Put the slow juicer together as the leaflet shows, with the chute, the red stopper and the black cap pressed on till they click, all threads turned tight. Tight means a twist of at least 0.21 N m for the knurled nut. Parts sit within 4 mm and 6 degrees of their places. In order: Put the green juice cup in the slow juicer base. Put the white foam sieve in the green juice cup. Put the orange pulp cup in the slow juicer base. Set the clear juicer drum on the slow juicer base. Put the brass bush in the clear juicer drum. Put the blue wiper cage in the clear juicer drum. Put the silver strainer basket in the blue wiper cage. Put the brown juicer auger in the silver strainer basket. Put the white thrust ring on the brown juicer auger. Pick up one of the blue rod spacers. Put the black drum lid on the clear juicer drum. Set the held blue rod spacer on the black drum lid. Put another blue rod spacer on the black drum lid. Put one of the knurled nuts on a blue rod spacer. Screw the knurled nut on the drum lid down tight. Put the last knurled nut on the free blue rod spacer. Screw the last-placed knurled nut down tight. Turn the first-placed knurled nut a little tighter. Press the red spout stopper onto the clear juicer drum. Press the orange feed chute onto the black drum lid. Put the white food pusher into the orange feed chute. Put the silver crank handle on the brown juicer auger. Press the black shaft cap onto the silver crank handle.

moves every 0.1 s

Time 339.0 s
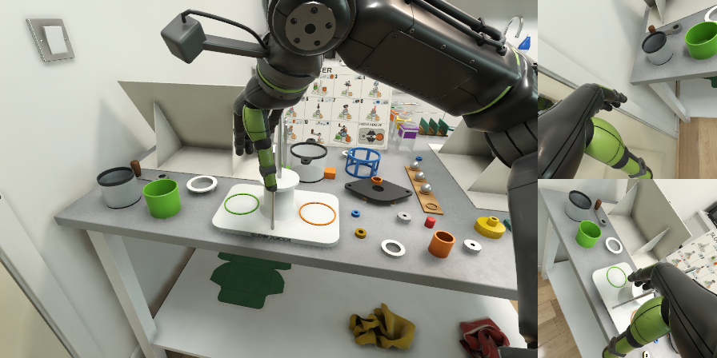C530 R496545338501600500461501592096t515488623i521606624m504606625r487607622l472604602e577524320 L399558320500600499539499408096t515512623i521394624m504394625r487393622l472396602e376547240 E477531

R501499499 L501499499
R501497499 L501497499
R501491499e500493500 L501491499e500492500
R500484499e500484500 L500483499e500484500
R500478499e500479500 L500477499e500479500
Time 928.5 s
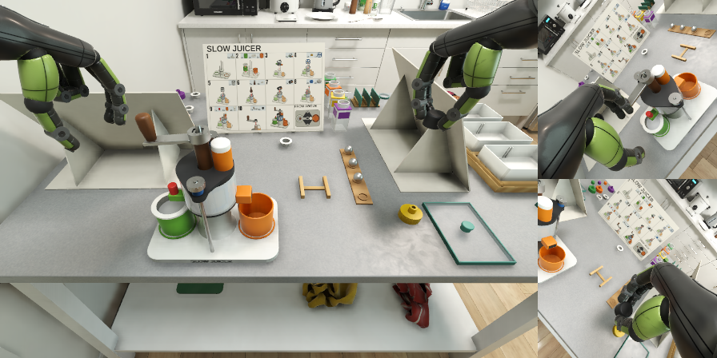C541 R557542333498600499465501594017t515529624i524561625m506562625r490542557l478541552e623533275 L446543324499600499466499406051t515487624i524421625m506420625r490460566l479461559e381531269 E500541

B501514500
B500509500
B500504500
hold
hold
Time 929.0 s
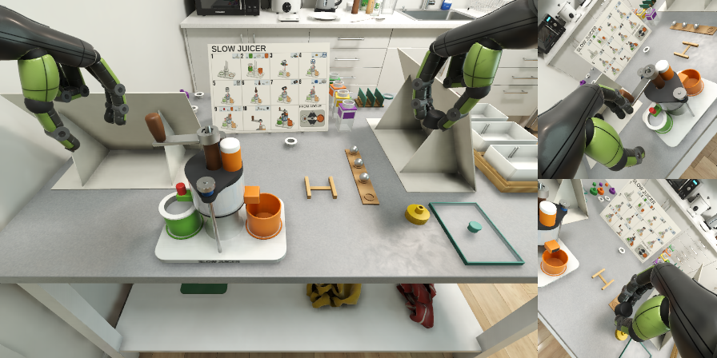C541 R557543333498600499465501594017t515529624i524561625m506562625r490542557l478541552e622533275 L446543324499600499466499406051t515487624i524421625m506420625r490460566l479461559e379531269 E500541

hold
hold
hold
R485500502 L492501498500504500500
R469502506 L486504497500509500500
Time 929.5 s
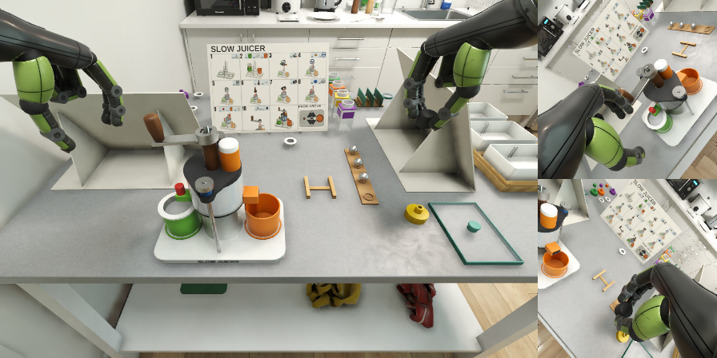C541 R553543334498600498465501594017t515529624i524561625m506562625r490542557l478541552e620533277 L444543324498600499462499408051t515487624i524421625m506420625r490460566l479461559e378532268 E500541

R455504509501500499500 L478506497500512499500
R448505511502500499500 L474508497500515499500
R445505511502500499500e466485529 L472508496500516500500
R446505511 L473508496500516500500
R447504511502500499500 L474508496500516500500
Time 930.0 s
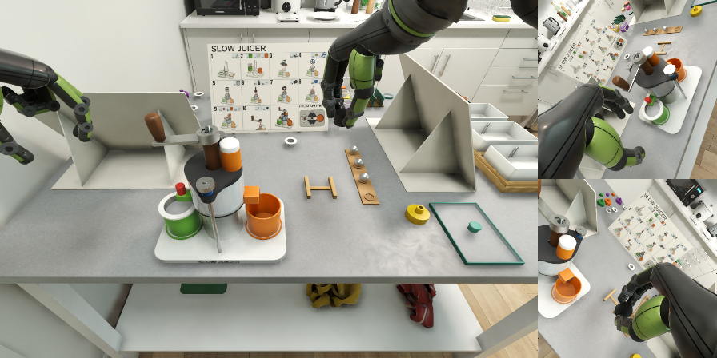C541 R525546340500600500465500594017t515529624i524561625m506562625r490542557l478541552e604526292 L430548322499600499437499422051t515487624i524421625m506420625r490460566l479461559e373540259 E500541

R447505511 L475508496500516500500
R447505511 L475508496500516500500
R448505511501500500500e454492519 L477507497500515500500
R448505511502500500500e452491515 L482505498500512500500
R448505511502500500500 L488503498500508500500
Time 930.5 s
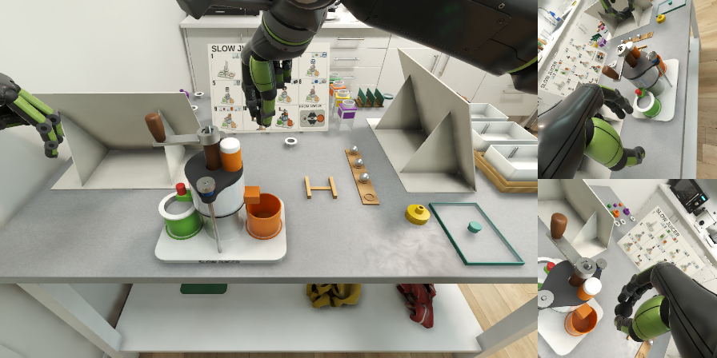C541 R496549347502600502465499594017t515529624i524561625m506562625r490542557l478541552e579521304 L418552321500600499419500441051t515487624i524421625m506420625r490460566l479461559e371545253 E500541

R449505511502500500500 L495501498
R452504511502499499500
R461503508
R472502506
R487500503
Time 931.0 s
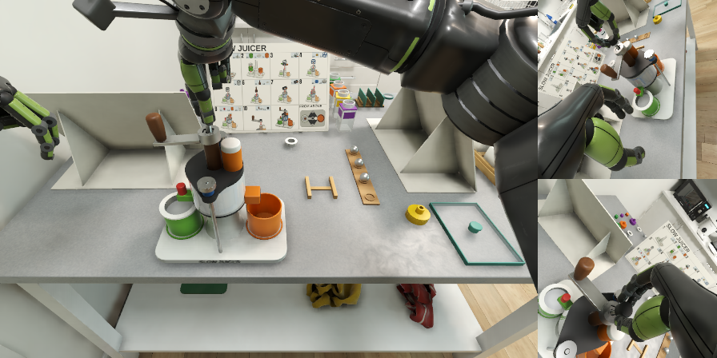C541 R474552352503600504464498593017t515529624i524561625m506562625r490542557l478541552e556521307 L418553321500600499418500442051t515487624i524421625m506420625r490460566l479461559e371545253 E500541

R497499500
hold
hold
hold
hold
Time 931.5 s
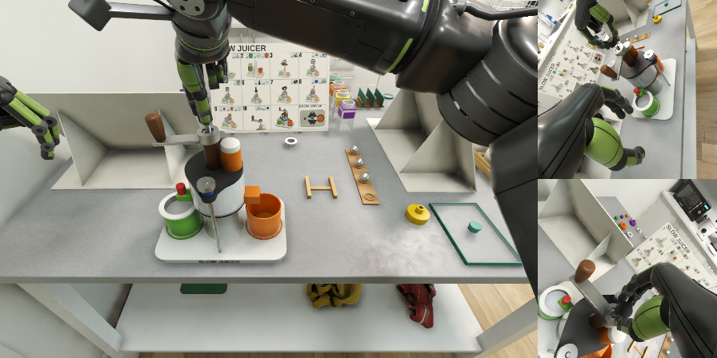C541 R474552352503600504464497593017t515529624i524561625m506562625r490542557l478541552e554521307 L418553321500600499418500442051t515487624i524421625m506420625r490460566l479461559e371545253 E500541

R502499499
hold
hold
hold
R502499499500501501500
R502500499500501502500
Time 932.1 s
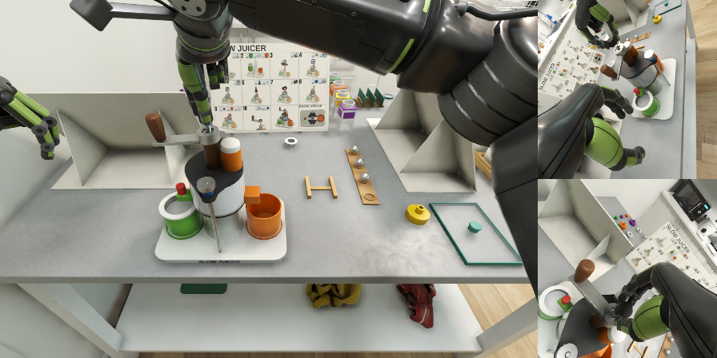C541 R474552352502600504464497593017t515529624i524561625m506562625r490542557l478541552e555521307 L418553321500600499418500442051t515487624i524421625m506420625r490460566l479461559e371545253 E500541

R502501498500500502500
R503502498499500502500
R503504499
R501505499e501500500
R500505499
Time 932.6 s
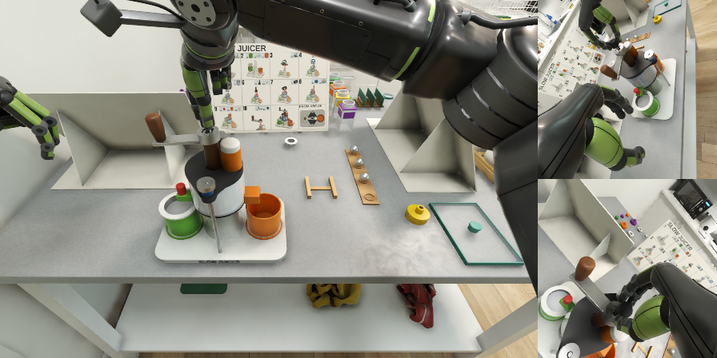C541 R475554352500600503465497594017t515529624i524561625m506562625r490542557l478541552e557523308 L417553321500600499418499442051t515487624i524421625m506420625r490460566l479461559e371545253 E500541

R501504498
R502504499
hold
hold
hold
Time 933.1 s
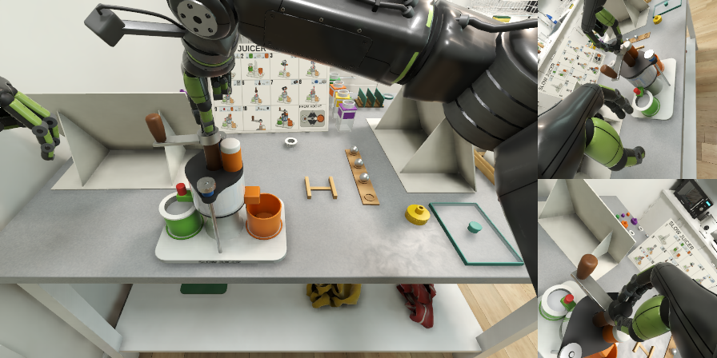C541 R475556352500600503465497594017t515529624i524561625m506562625r490542557l478541552e557523308 L417553321500600499418499442051t515487624i524421625m506420625r490460566l479461559e371545253 E500541

R501501499t501512496i499495498m500494497
R501503499500500501500t502519494i498492497m500490496
R501504499t502520493i498491497r500501499l500500499
R501504499500500501500
R502505499500500501500t502519494
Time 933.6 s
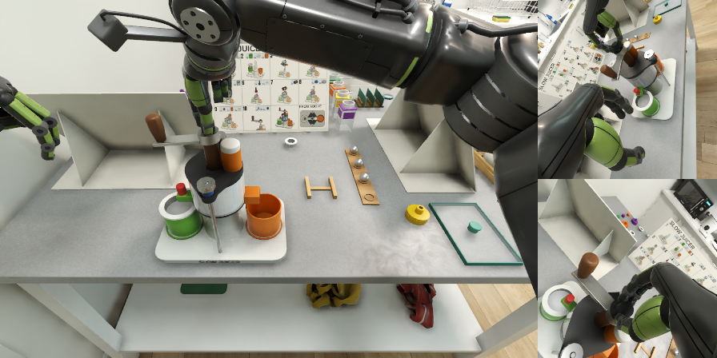C541 R474557352499600503465497594015t515531624i523560625m506562625r490543557l478541552e558524308 L417553321500600499418499442051t515487624i524421625m506420625r490460566l479461559e371545253 E500541

R502506499500500501500
R502507500m499490496
R502509500499500501500
hold
L501499500
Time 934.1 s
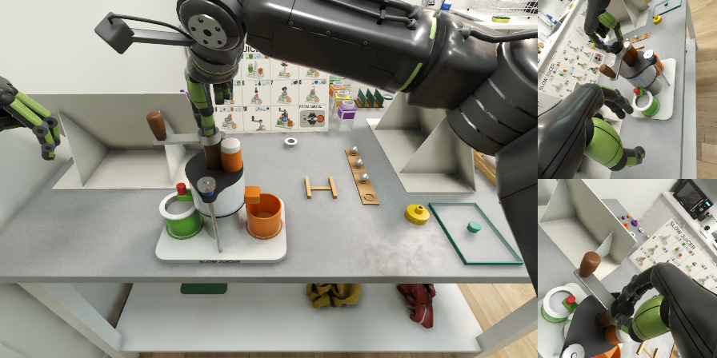C541 R475558352496600503465495593014t515531624i523559625m506561624r490543557l478541551e559525309 L417553321500600499418500442051t515487624i524421625m506420625r490460566l479461559e371545254 E500541

L501499500500501500500
hold
L501499500
R501507500
R501501500
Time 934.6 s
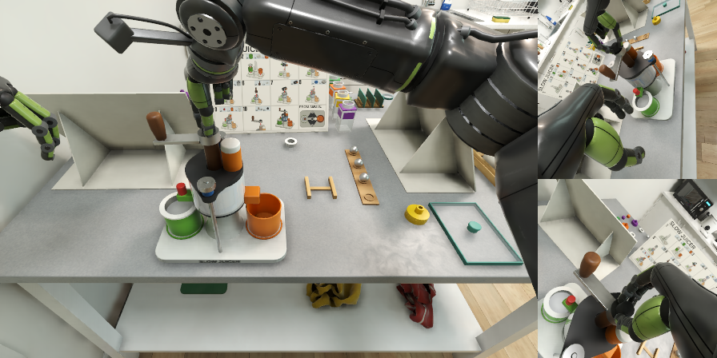C541 R474558352496600503465496593014t515531624i523559625m506561624r490543557l478541551e559525309 L417553321500600499418500443051t515487624i524421625m506420625r490460566l479461559e371545254 E500541

R502496500
R502495500
Rt500519494i499493498r499501499l500501499
R502496499501500500500
hold
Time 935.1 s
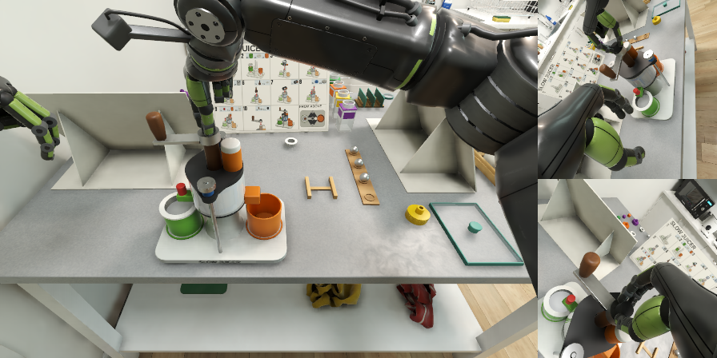C541 R475557352497600503464497593014t515531624i523559625m506561625r490544556l478542551e559525309 L418553321500600499418500443051t515487624i524421625m506420625r490460566l479461559e371545253 E500541

Rt500514495i499494498m500493497
Rt500505499i500498499m500497499
Rt500499500i500501500m500501500
Rt500497500i500503500m500503500
Rt500496500i500505500m500505500
Rt500491500i500513500m500511500r500500503l500500503
Rt500492500i500511500m500509500r500498506l500499504
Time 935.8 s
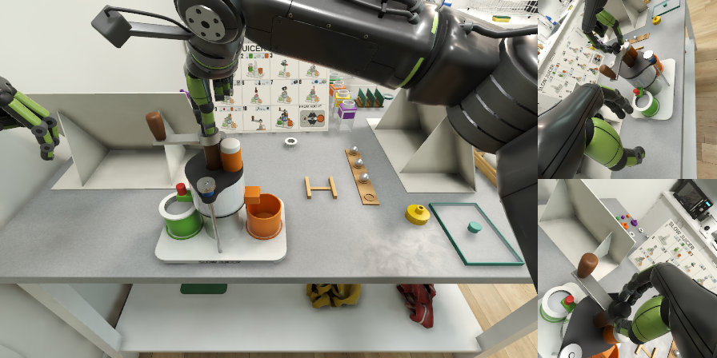C541 R475557352497600503465496593028t515524624i523566625m506568625r490543556l478542551e559525308 L417553321500600499418500443051t515487624i524421625m506420625r490460566l479461559e371545253 E500541

Rt500496500r500497507l501497506
Rr500499504l501499503
Rm501500500r500500502l501498503
R501497498r500500502l501499503 L500498497
R501487498 L497494488
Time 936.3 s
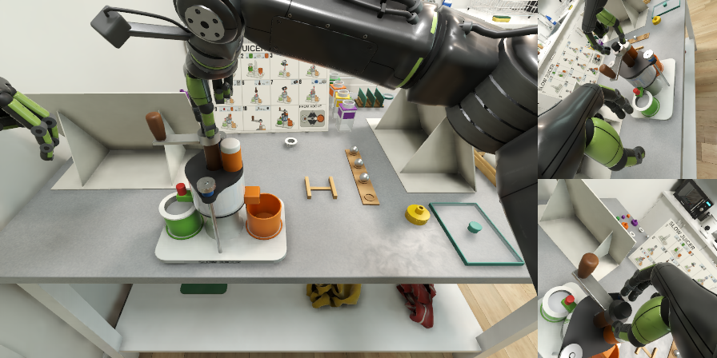C541 R475557352497600503465496593038t515520624i523574625m506573625r490541563l478539558e559524308 L417553320500600499418500443051t515487624i524421625m506420625r490460566l479461559e371545253 E500541

R502477497r500500502 L492490478
R512474489500497500500r500499501 L488486468
R524477482500494500500r500499501 L488484465500499501500
R536486475500491500500e539496494 L491485470
R542495471499489500500e547502492 L495489478
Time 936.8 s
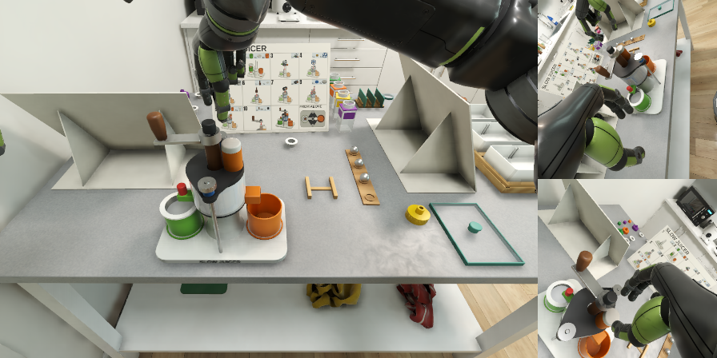C541 R484546345497600503457496590038t515520624i523574625m507573625r490540566l479539559e569521306 L412546306499600500419499442051t515487624i524421625m506420625r490460566l479461559e369547244 E500541

R544498470499488500500e549508491 L498494488
R544499470499488500500e547510489
R543499469500488500500e546510485
R543499468499488500500
R544498468499489499500
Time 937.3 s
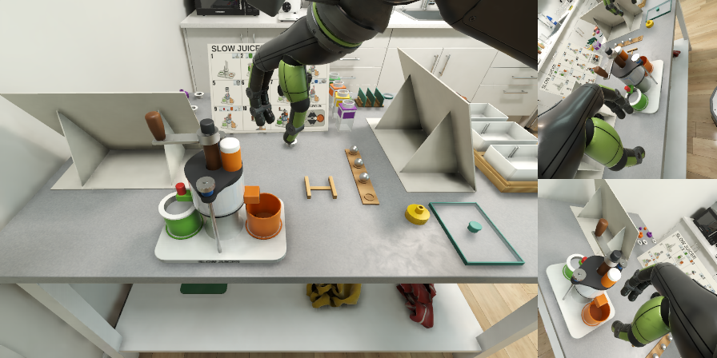C541 R506545329496600502438496579038t515520624i523574625m507573625r490540566l479539559e595526299 L410545303499600499418499442051t515487624i524421625m506420625r490460566l479461559e369548243 E500541

R544498468499489499500
R544499468499488500500
R544499469499488500500
R543499470499488500500
R540499471499489500500
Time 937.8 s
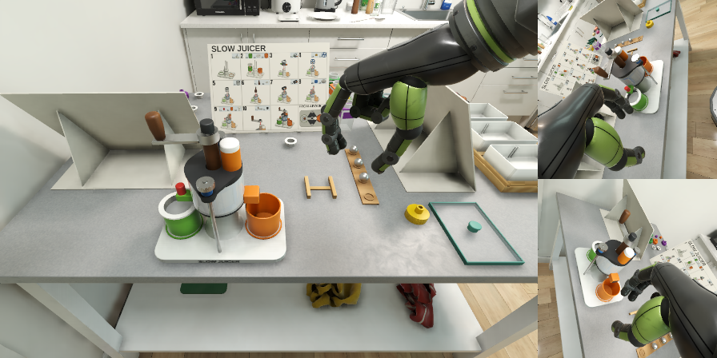C541 R529545313496600501423496564038t515520624i523574625m507573625r490540566l479539559e615535285 L410545303499600499418499442051t515487624i524421625m506420625r490460566l479461559e368548243 E500541

R532499476499491499500e524511473
R523499483499494499500e516506479
R512499491500497500500
R504499497
R501499500
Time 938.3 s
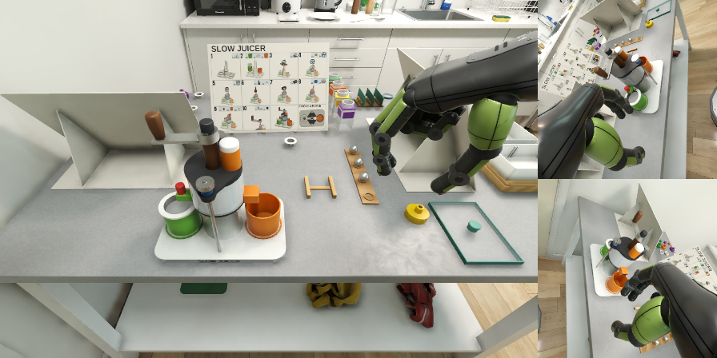C541 R540544305496600501418496557038t515520624i523574625m507573625r490540566l479539559e623538276 L410545303499600499418499442051t515487624i524421625m506420625r490460566l479461559e368548243 E500541

hold
hold
hold
R501500500
L501499500
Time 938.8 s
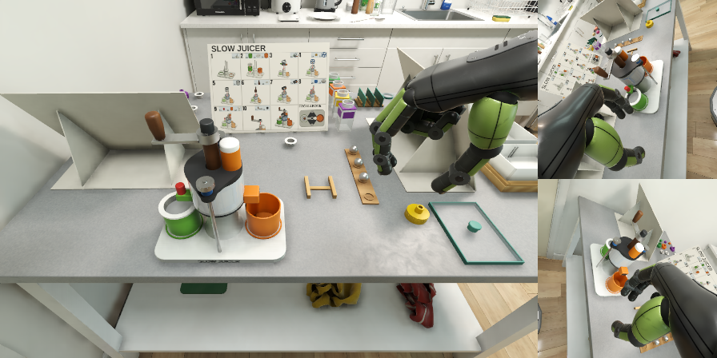C541 R540544306496600500418496557038t515520624i523574625m507573625r490540566l479539559e623538276 L410545303499600499418499442051t515487624i524421625m506420625r490460566l479461559e368548243 E500541

R501500500
L501499500
hold
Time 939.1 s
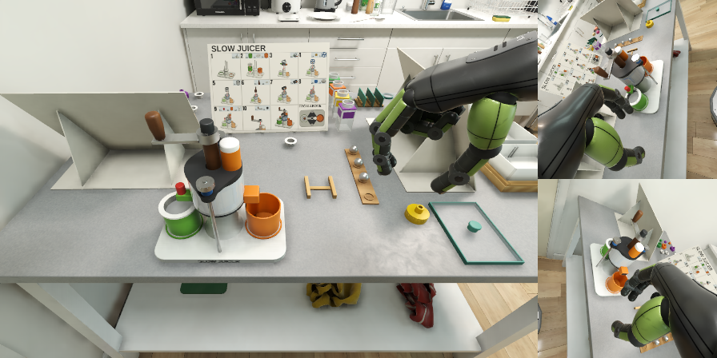C541 R540545306496600500418496557038t515520624i523574625m507573625r490540566l479539559e623538276 L410545303499600499418499442051t515487624i524421625m506420625r490460566l479461559e368547243 E500541

hold
hold
hold
hold
hold
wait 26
done
